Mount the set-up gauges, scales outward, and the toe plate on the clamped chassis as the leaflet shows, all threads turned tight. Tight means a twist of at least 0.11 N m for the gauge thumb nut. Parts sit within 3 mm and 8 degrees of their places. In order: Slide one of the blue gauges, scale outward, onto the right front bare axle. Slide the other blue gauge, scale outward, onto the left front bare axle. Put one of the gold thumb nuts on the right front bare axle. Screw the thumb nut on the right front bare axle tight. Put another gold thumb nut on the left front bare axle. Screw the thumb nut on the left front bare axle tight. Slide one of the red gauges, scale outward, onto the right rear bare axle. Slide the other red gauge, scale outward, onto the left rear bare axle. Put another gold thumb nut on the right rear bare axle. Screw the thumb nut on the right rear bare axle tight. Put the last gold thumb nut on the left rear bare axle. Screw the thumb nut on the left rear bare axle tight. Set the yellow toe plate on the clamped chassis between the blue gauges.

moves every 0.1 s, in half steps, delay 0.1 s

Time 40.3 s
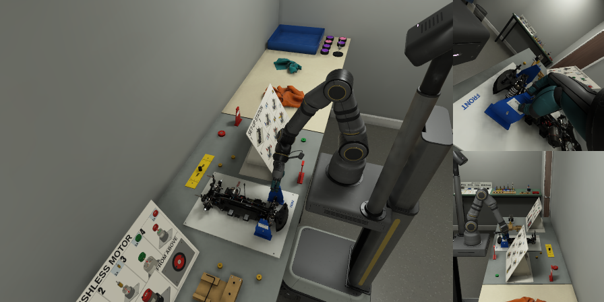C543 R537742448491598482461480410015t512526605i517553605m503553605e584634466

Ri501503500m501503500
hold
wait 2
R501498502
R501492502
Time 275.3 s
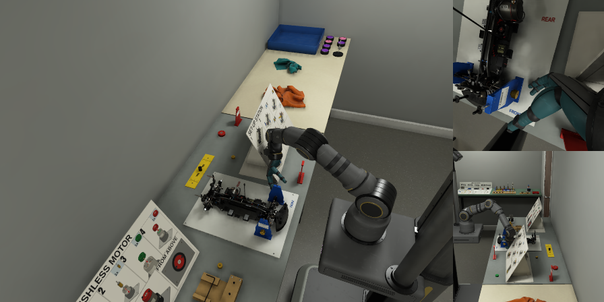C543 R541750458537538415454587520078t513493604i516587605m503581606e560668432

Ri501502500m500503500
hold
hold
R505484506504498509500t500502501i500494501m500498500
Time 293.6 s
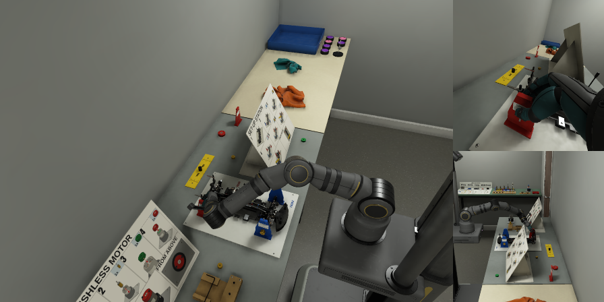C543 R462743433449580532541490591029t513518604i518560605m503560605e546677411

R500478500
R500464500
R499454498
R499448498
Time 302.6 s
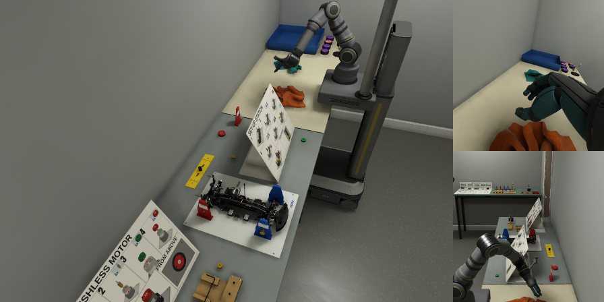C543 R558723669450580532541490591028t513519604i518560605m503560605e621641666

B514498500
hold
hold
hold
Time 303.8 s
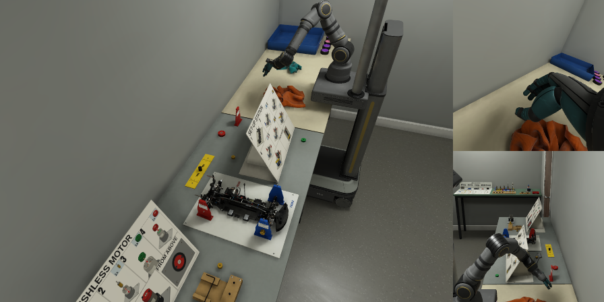C543 R540723652448585503498495600028t513519604i518560605m503560605e616642667

R428498410492436488500e472524511
R428498408494436487500e464532513
R428500408494436487500
R428506408496434486500
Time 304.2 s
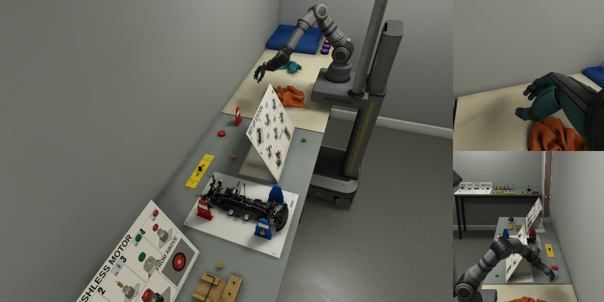C543 R528723635459589481460501591028t513519604i518560605m503560605e610647668

R430514409497434488500
R430522409498434487500
R431530411500436487500
R431536411500436487500
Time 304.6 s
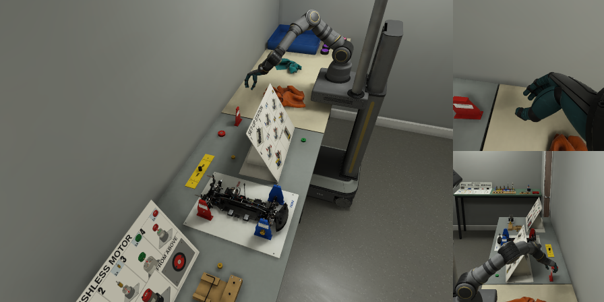C543 R517725620475591468431506572028t513519604i518560605m503560605e603655668

R434538416501438488500
R449532434502450490500
R462524454502464495500
R482514475501480497500
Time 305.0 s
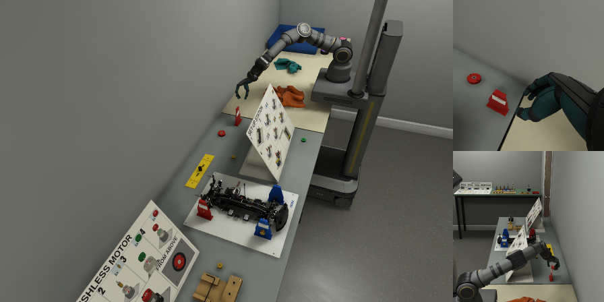C543 R506732603497593464409513540028t513519604i518560605m503560605e592672660

hold
hold
hold
hold
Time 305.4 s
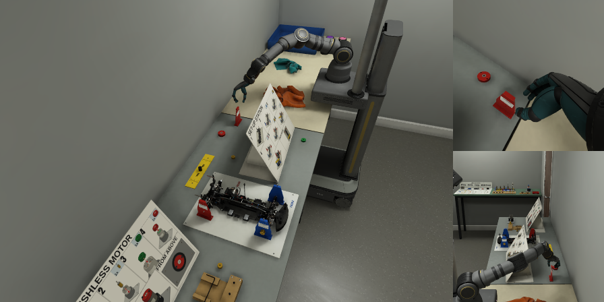C543 R504734601500593464407513534028t513519604i518560605m503560605e591674659

hold
hold
R502498504
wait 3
R496502497
R492506493
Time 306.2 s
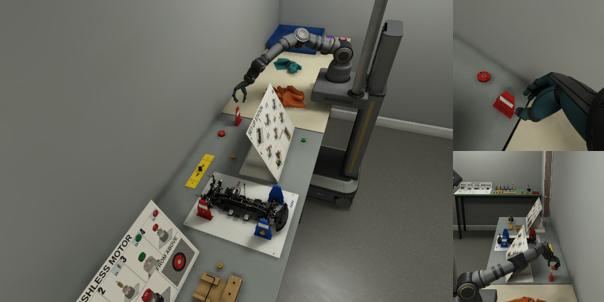C543 R504734601500593464407513534028t513519604i518560605m503560605e591674659

R485512483498502501500
R481516478
R483524477
R489530481
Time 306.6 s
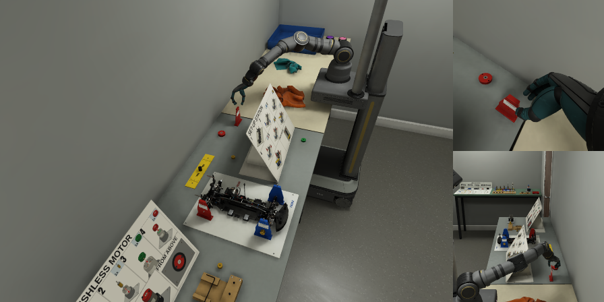C543 R501736598499593463407513535028t513519604i518560605m503560605e590677656

R494534483
R499534485
R500528491
R501520493
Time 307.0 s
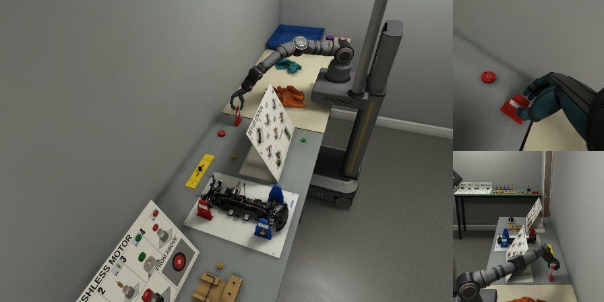C543 R500743594499593463407513535028t513519604i518560605m503560605e588682651

R501510497
hold
hold
Rt500502500i500498500m500498500
Rt500504500i500495500m500496500
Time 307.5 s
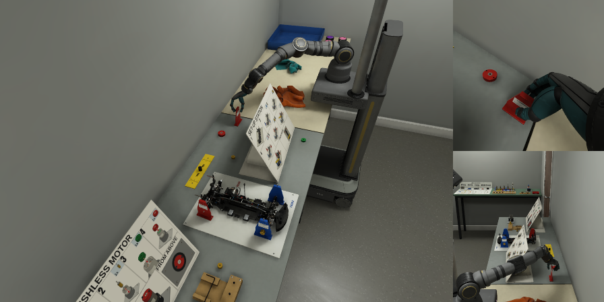C543 R500744594499593463407513535028t513519604i518559605m503559605e588683650

Rm500496500
Rt499504500i500495500m500496500
Rt499504500i500495500m500496500
Ri500495500m500496500
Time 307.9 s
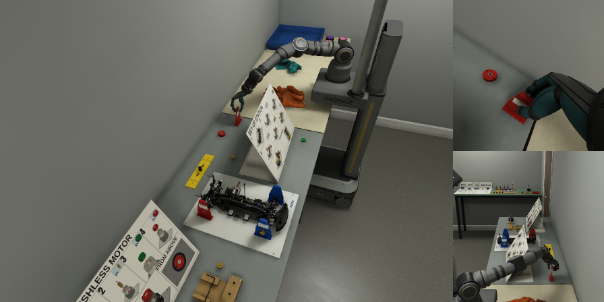C543 R500744594499593463407513535018t513524604i518554605m503555605e588683650

Rt500503500i500495500m500496500
Rt500504500i500495500m500496500
Rt500504500i500495500m500495500
Rt500504500i500494500m500495500
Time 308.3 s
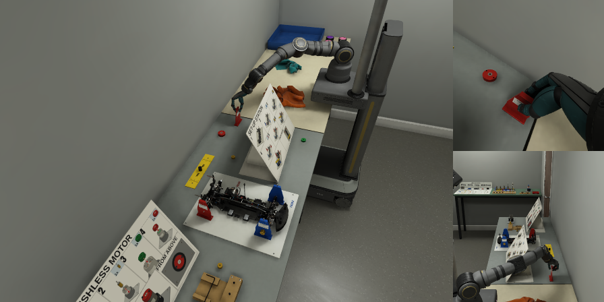C543 R500744594499593463407513535007t513528604i518547606m503549605e588683650

Rt500504500i500494500m500495500
Rt500504500m500495500
Rt500503499m500500499
Rt501510496i499493497m501499498
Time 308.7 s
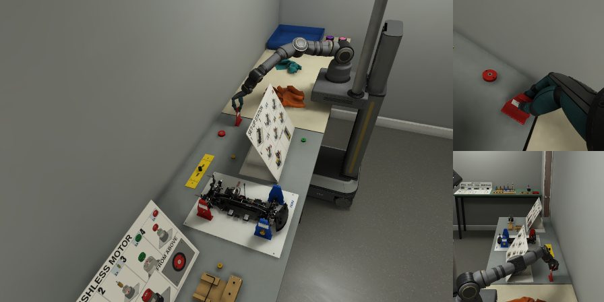C543 R500744594499593463407513535002t512530605i518543606m503545606e588683650

Rt502516493i499490495m501497497
Rt503518493i499490495m500495498
Ri498492496
R501490502
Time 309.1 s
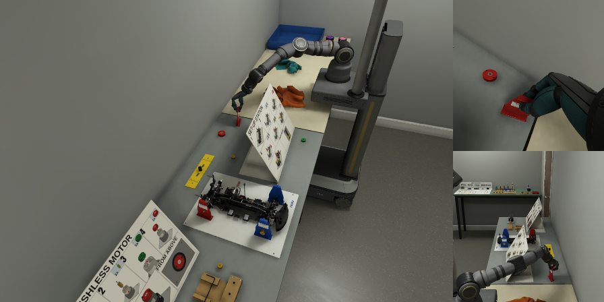C543 R500744594499593463407513535000t512530604i519541605m503545604e588683650

R501480502
R501466502t503516494i500489495
R501456502
R501458502
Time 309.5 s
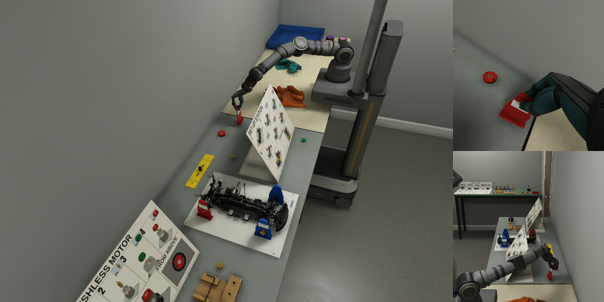C543 R500741594499593463407513535000t512532604i519543606m503545605e588682650

R501466502
R501480502
hold
hold
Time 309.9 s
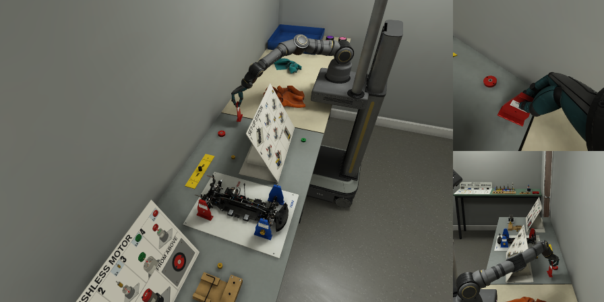C543 R500736594499593463407513535000t513532604i521542605m503545605e589679651

hold
R506486513502502499500
R515470526504502500500
R529444548508500498500
R542422566511500499500
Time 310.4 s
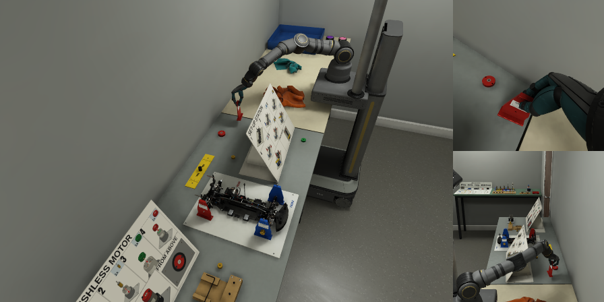C543 R502733596499594465408512536000t513532604i521542605m503545605e590675654

R550408578513500498500
R555402583513500500500
R556402584515500499500t504516493i496489494
R554400585514500498500
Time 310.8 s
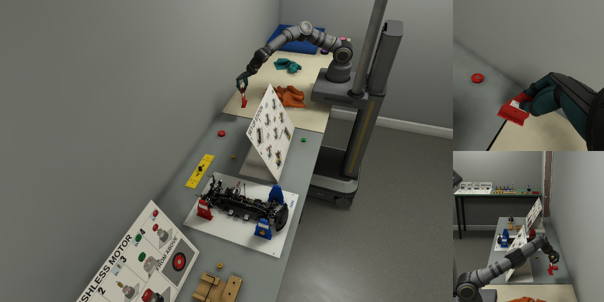C543 R510717610498596472408509537000t513532604i521542605m503545605e599660666

R555400587514500498500
R554400585514500498500e566446546
R556400584514500498500i494489495m501494497
R554400585514500498500
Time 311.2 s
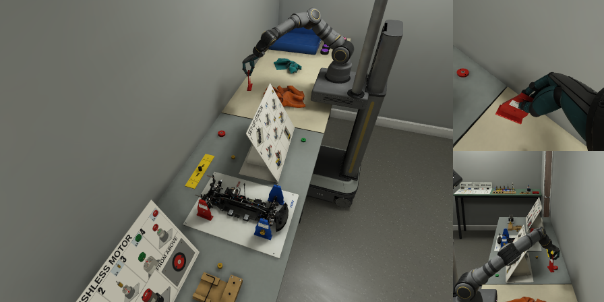C543 R518702623499598479408507538000t513531604i522541604m503545605e607652673

R554400585514500498500
R554402585515500499500t504516494i498489495m501495497
R554402585515500499500
R554402585514500498500
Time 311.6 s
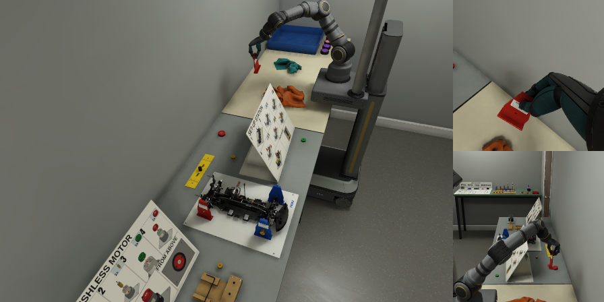C543 R529682640499599489408503538000t513532604i515543605m504543604e623642679

R553402583513500498500t503516494i502489496m500498499
R551406580513500498500
R542424564511500499500
R529444546508500498500t501515494i500487494
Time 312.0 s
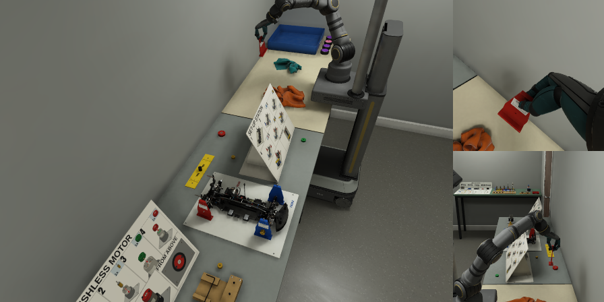C543 R537668653499600496408501539000t514532604i516544606m504544604e631639681

R515470526
R506486513
hold
hold
